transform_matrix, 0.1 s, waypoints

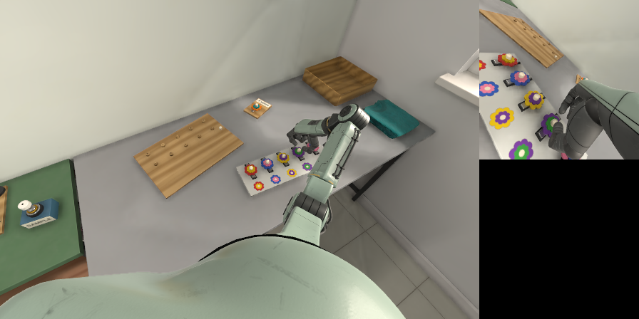R 713 31 49, 0 0 -100, 33 94 0, 10, tips 22 36 128, 24 77 131, 8 52 89, -13 48 79. Base. Head 24 54. Camera 97 30 741, 54 24 -81, 41 -91 0
matrix: -0.944 0.330 0.000 0.713 0.330 0.944 0.001 0.031 0.000 0.001 -1.000 0.049; gripper: 0.010; thumb: 0.022 0.036 0.128; index: 0.024 0.077 0.131; middle: 0.008 0.052 0.089; ring: -0.013 0.048 0.079
base: 0.000 0.000 0.000
head: 0.420 0.944

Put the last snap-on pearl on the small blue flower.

matrix: -0.941 0.339 -0.002 0.712 0.339 0.941 -0.001 0.072 0.002 -0.002 -1.000 0.067; ring: -0.013 0.048 0.080
head: 0.410 0.942
